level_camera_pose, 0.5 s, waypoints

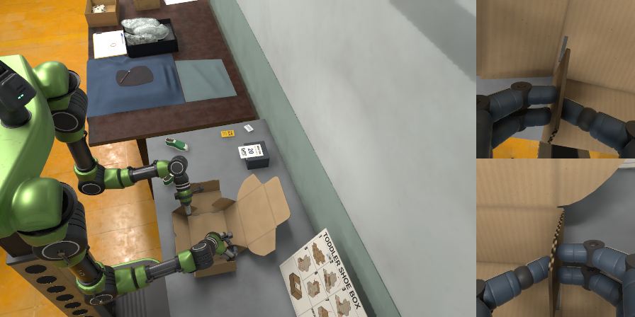R 15 1368 652, 60 77 21, 33 0 -95, 0, tips 0 -8 129, 12 10 131, -12 7 130. L -192 1372 837, -1 100 0, 33 1 -94, 0, tips 0 8 129, 12 -6 130, -12 -10 130. Base. Camera 1444, 2 77 64, 100 -3 0
R504842413560577521533500405000t500500500i500500500m500500500 L452843459499600500533501406000t500500500i500500500m500500500 B500500500

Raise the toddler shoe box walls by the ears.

R497845412560577522534500406000t500507495i500492495m500496498 L460847461500600500534500406000t500495497i500504498m500508496
